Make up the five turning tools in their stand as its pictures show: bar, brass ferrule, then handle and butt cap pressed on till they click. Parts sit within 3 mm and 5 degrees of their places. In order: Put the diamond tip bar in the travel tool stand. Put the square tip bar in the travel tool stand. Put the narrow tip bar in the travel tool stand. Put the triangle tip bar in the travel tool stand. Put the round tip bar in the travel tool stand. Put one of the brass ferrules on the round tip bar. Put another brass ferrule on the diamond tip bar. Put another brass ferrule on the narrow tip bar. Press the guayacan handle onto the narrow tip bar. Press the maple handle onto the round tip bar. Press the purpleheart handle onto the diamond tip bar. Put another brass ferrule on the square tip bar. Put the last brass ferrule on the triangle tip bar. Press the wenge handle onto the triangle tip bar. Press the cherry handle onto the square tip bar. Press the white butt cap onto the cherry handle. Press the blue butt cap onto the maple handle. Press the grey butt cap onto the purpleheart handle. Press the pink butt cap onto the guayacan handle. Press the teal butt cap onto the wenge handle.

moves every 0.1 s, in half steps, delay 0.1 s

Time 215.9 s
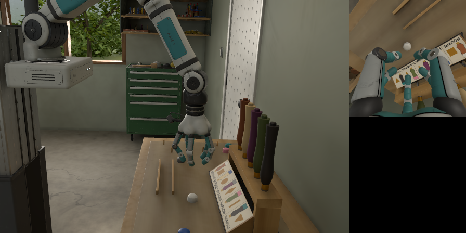C516 R520610482503600497600497502056t500464646i534489646m521529646r479529646l466489647e462463500

R499584499
R497576500
R497564500
R497544500
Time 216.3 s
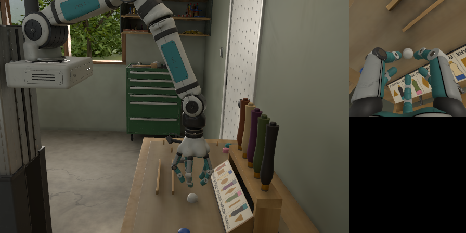C516 R519627482503600497600497502056t500464646i534489646m521529646r479529646l466489647e468476498

R497526500
R499510501
hold
hold
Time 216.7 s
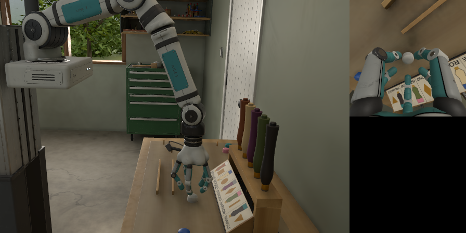C516 R519630482504600497600496502056t500464646i534489646m521529646r479529646l466489647e469479498

hold
R499498499
hold
hold
R499498501
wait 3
R499508499501502499500t500503500i497501500m499497500r501497500l503501500
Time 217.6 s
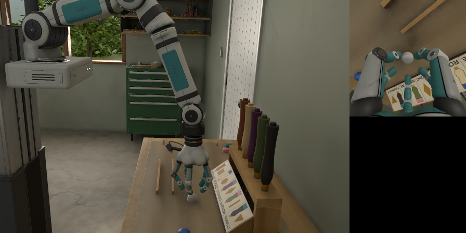C516 R520630482504600497600496502056t500464646i534489646m521529646r479529646l466489647e469479498

R499520499t500505500i496502500m498496500r502496500l505502500
R499528499
R500532500t500501500i499500500m499500500r501500500l501500500
R499528501t500507497i490503496m493491496r507492496l510503496
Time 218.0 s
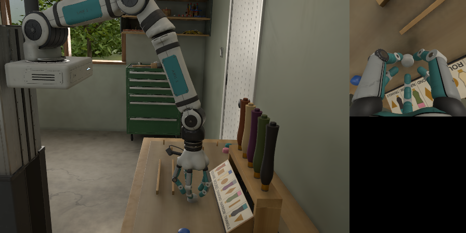C516 R520636482504600498600496501048t500469646i531490646m519526646r481526646l470490647e470484498

R497522500t500501500i499500500m499499500r501499500l501500500
R497512500t500503499i496501499m498497499r502497499l504502499
R497506500t500508497i489504495m494491495r506491495l512504495
R500502500t500500501i500500501m500499500r500500501l501500500
